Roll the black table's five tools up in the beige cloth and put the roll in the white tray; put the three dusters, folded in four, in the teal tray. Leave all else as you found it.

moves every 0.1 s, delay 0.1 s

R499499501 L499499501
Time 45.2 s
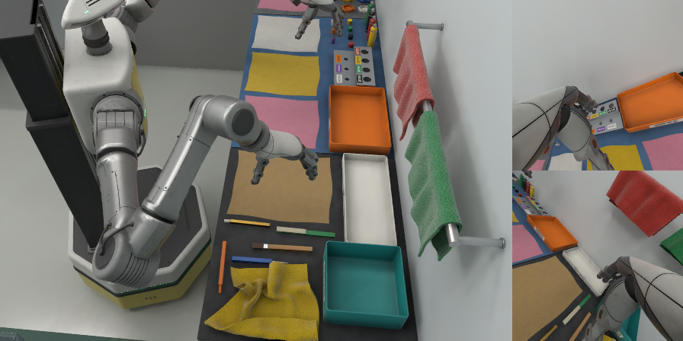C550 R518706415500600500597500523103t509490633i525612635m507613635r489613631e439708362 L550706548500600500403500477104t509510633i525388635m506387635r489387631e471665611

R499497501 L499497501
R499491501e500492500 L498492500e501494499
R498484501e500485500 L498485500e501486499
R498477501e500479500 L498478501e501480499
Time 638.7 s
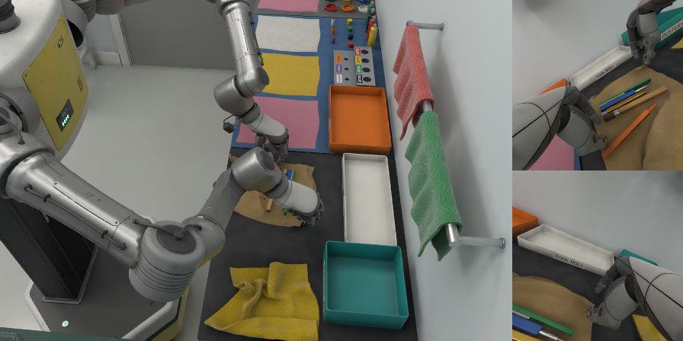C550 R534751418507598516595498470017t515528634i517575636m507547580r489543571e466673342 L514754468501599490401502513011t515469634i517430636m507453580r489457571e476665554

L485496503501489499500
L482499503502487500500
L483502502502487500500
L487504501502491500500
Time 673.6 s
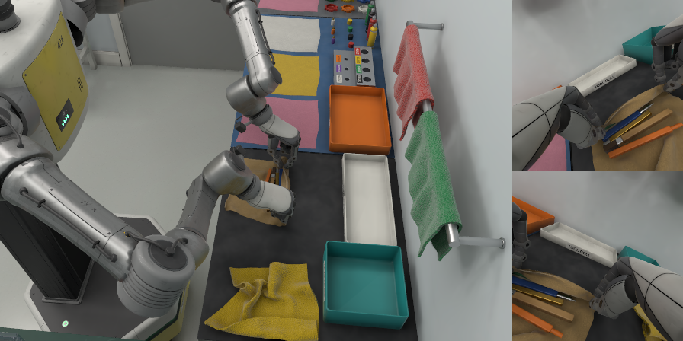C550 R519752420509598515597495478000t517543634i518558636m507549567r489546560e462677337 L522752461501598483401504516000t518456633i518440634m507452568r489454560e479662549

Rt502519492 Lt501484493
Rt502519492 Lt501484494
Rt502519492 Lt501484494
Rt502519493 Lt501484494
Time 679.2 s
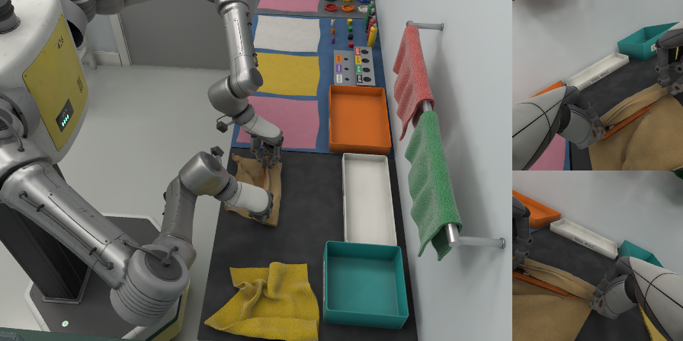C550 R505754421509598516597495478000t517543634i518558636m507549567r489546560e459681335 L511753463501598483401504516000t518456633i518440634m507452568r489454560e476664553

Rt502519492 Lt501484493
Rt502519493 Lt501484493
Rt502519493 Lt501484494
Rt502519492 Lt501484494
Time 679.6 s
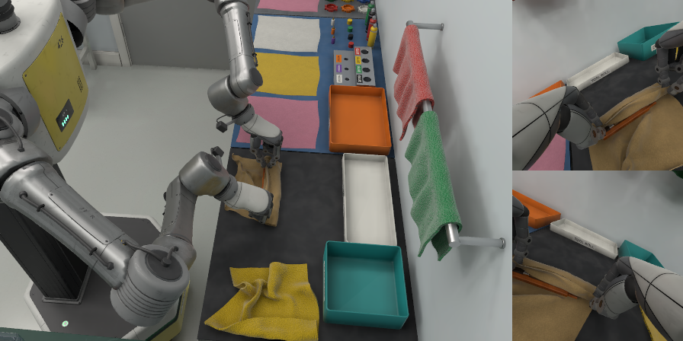C550 R505754421509598516597495478000t517543634i518558636m507549567r489546560e459681335 L511753463501598483401504516000t518456633i518440634m507452568r489454560e476664553

Rt502519492 Lt501484494
Rt502519492 Lt501484494
Rt502519492 Lt501484494
Rt502519492 Lt501484493
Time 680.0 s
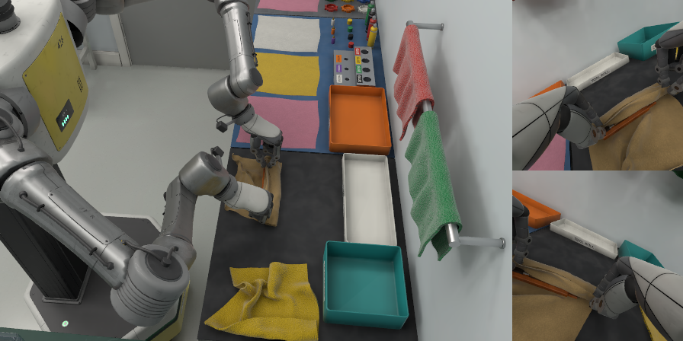C550 R505754421509598516597495478000t517543634i518558636m507549567r489546560e459681335 L511753463501598483401504516000t518456633i518440634m507452568r489454560e476664553

Rt502519492 Lt501484493
Rt502519493 Lt501484494
Rt501512495i502487494m500500502r500500502 Lt501491496i502510496m499500502r500501502
R498499500501500501500t499497499i500502499m500500505r500499506 L499499500500500501500t499504500i500498500m500503504r500501506
R498499500501500502500t498486500i499514500m500499510r500496508 L498499500500500502500t497515501i498488501m500502508r500504508
R498498500501500503500t497483501i498516500m500499506r500497508 L498499500500500503500t497517501i498486501m500500509r500503508
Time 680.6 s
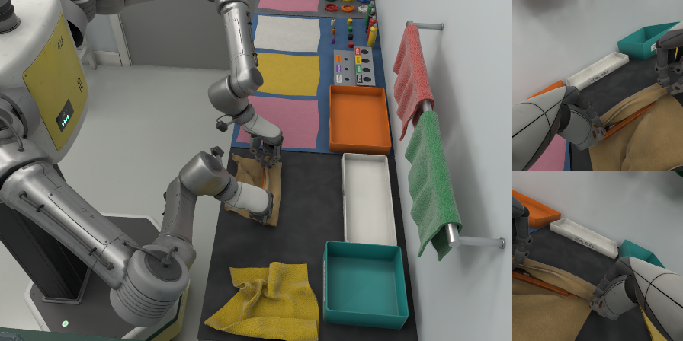C550 R505754421508598516597496477000t517540633i518561635m507548573r489545565e459681335 L510753463499598483401502516000t517460633i518438634m507454572r489456566e477664553

R498498500501500504500i499515501r500499506e503492501 L498498500501500504500i499488501r500501506
R498498500501500505500t499494500i499506500m500500502 L498498500501500504500t499505500m499499504
R498498500501500505500t500499500i500501500 L498498500501500504500i500498500
R498498500501500505500i500499500 L498498500500500505500
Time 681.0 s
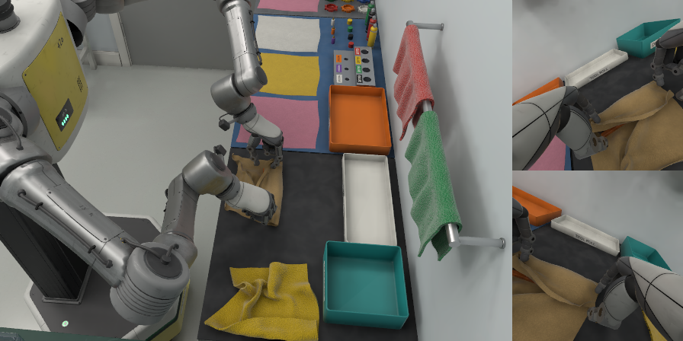C550 R504754421501598518597503477017t515527634i516575635m507547577r489543571e460678335 L510753463494598484401496516017t515473634i517426635m507453580r489457571e477662552

R498498500501500505500m499500502 L498498500500500505500m500500501
R498498500501500505500 L497499500501500505500i499500500
R497498500501500505500m500500502 L497499500501500505500
R497498500501500505500 L498498500501500504500
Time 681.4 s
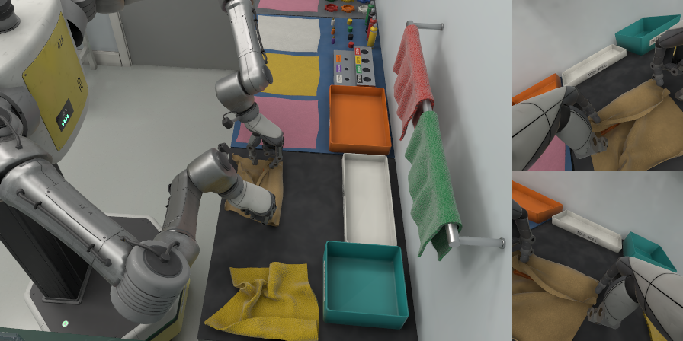C550 R503753421494598519597511478017t515527634i517574635m507547579r489544571e460676334 L509753463486598485402489516017t515472634i516426635m507453580r489457571e478660551

R498499500501500505500m500500501 L498498500501500504500
R498499501501500504500 L497498500501500504500
L498499501500500503500
R499498500500500501500
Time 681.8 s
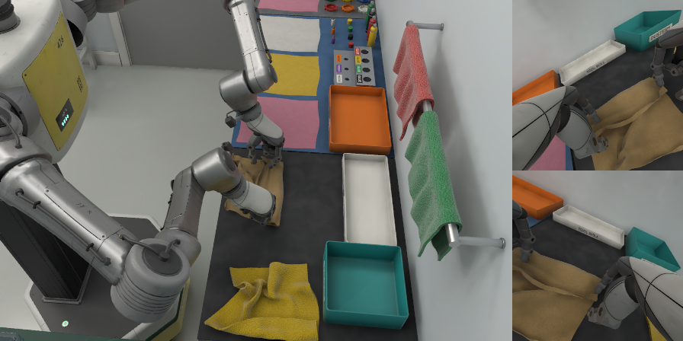C550 R502753422488597521596516478017t515527634i517574635m507547580r489544571e461675334 L508752463481597485403483515017t515472634i516426635m507453580r489457571e478659551

R499498500500500501500
R499499500
hold
hold
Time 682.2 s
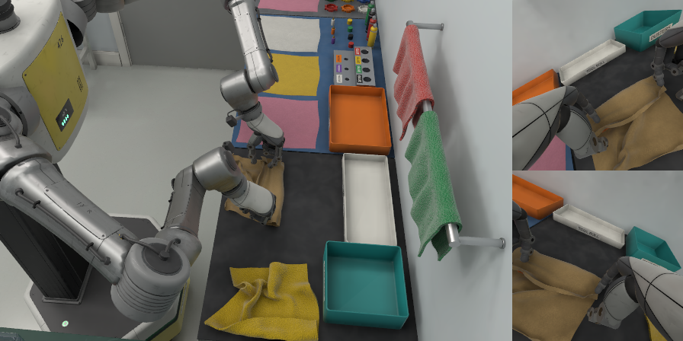C550 R502753422487597521596517478017t515527634i517574635m507547580r489544571e461674334 L508752463481597485403483516017t515472634i516426635m507453580r489457571e478659551

hold
hold
hold
hold
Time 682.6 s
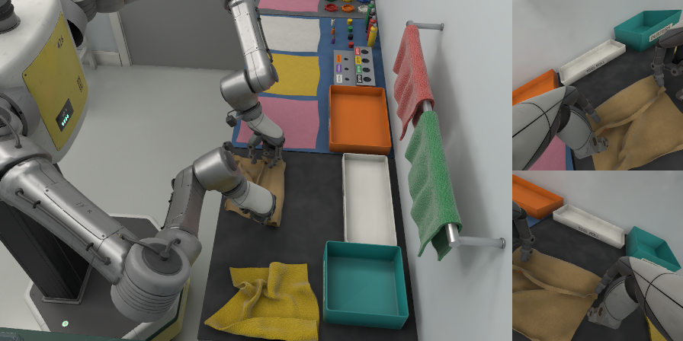C550 R502753422487597521596517478017t515527634i517574635m507547580r489544571e461674334 L508752463481597485403483516017t515472634i516426635m507453580r489457571e478659551

hold
hold
hold
hold
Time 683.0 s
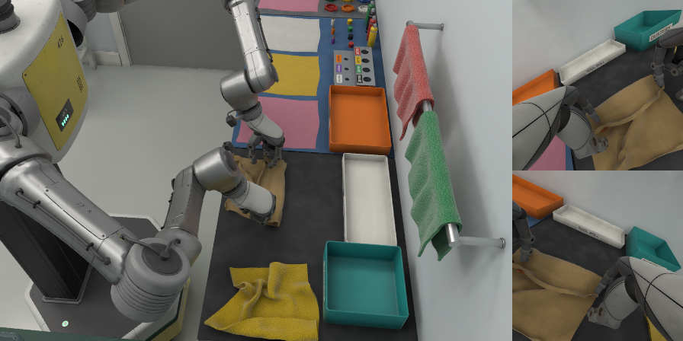C550 R502753422487597521596517478017t515527634i517574635m507547580r489544571e461674334 L508752463481597485403483516017t515472634i516426635m507453580r489457571e478659551

hold
hold
hold
hold
